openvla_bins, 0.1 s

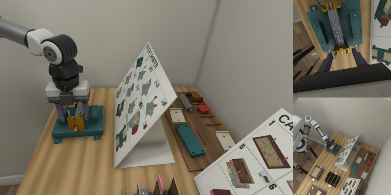R -236 61 559, -7 82 57, 98 -5 19, 61. Base. Camera 480, 7 -82 -57

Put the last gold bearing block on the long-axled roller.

130 112 117 128 129 129 141 128 128 128
